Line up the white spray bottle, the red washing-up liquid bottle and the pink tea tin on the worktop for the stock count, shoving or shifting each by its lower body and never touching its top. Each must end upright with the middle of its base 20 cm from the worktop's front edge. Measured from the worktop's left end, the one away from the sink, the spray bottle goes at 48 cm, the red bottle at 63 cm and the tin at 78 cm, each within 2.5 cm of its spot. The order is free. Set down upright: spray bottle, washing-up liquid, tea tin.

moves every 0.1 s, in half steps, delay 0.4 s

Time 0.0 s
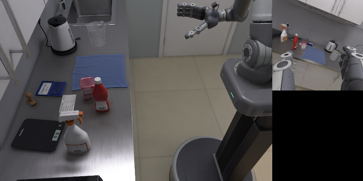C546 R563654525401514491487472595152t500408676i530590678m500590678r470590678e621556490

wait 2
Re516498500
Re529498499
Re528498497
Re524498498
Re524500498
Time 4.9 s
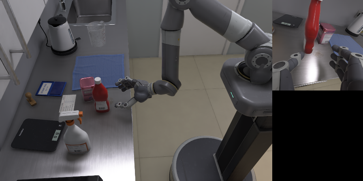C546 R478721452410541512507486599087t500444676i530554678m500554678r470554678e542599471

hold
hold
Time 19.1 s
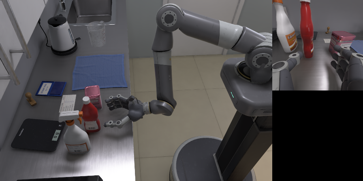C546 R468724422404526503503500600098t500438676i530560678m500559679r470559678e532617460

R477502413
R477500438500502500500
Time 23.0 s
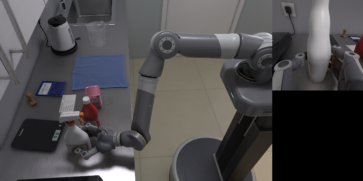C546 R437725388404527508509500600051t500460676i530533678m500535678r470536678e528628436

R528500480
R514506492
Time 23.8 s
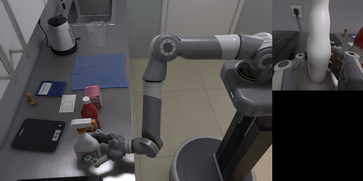C546 R448725380404526507507500600051t500460676i530533678m500535678r470536678e528629433

R508502500t500501500i500499500m500499500r500500501
Rt500498500i500501500m500502500r500502500
R504500501t500497500i500503500m500503500r500503500
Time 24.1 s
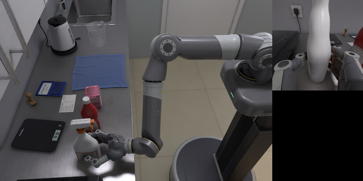C546 R448726380404526507507500600051t500460676i530533678m500535678r470536678e528629433

R504500501t500497500i500504500m500504500r500504500
R506500500t500493500i500512500m500509500r500508500
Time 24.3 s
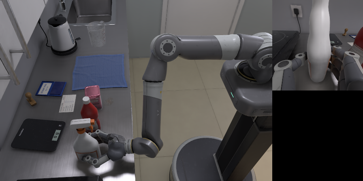C546 R449726380404526507507500600053t500459676i530533678m500535678r470536678e528629433

R515500500t500485500i500519500m500517500r500515500
R527498501t500484500i500519500m500518500r500517500
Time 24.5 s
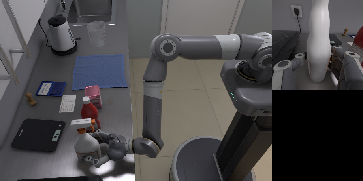C546 R449726380404526507507500600056t500457676i530535678m500536678r470538678e528629433

R548490500t500488500
R564482498500500500500t500494500
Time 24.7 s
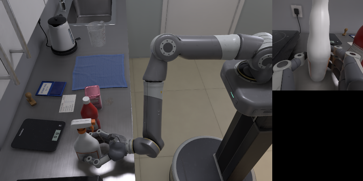C546 R450726380404526507507500600061t500455676i530538678m500539678r470541678e528629433

R576476497i500503500
R581470495
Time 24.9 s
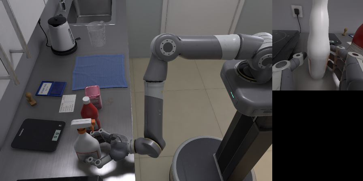C546 R453726380404526507507500600081t500446676i530551678m500551678r470551678e528629434

R585468492
R585470492
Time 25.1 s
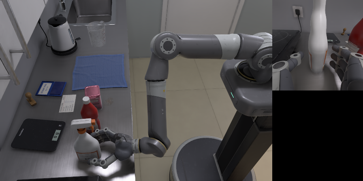C546 R460724379404526506506500600092t500441676i530556678m500556678r470556678e528627435

R579476494
R569482496
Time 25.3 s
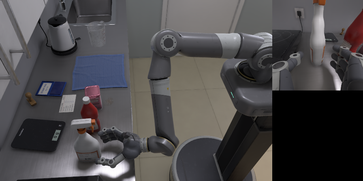C546 R469720379404526506506500600093t500441676i530557678m500557678r470557678e528625436

R550490495e498512499
R532496496
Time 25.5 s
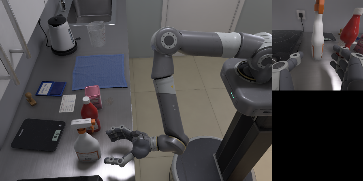C546 R478717378404526506506500600093t500441676i530557678m500557678r470557678e529624436

R516500498
hold
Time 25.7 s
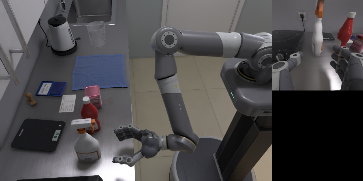C546 R486715377404526506506500600093t500441676i530557678m500557678r470557678e528624435

hold
hold
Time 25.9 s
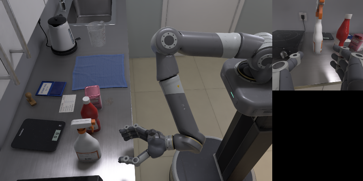C546 R490714377404526506507500600093t500441676i530557678m500557678r470557678e528625435

hold
hold
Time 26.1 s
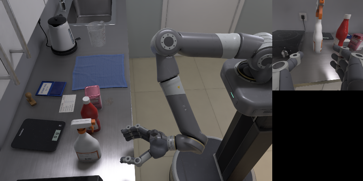C546 R491714377404526506507500600093t500441676i530557678m500557678r470557678e528626435

hold
hold
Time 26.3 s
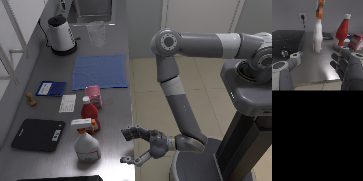C546 R491714377404526507507500600093t500441676i530557678m500557678r470557678e528626435

hold
hold
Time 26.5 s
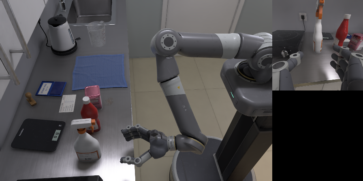C546 R491714377404526507507500600093t500441676i530557678m500557678r470557678e528626435

hold
hold
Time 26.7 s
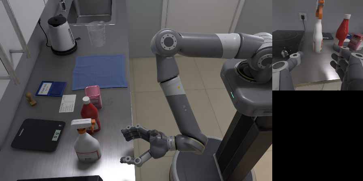C546 R491714377404526507507500600093t500441676i530557678m500557678r470557678e528626435

hold
hold
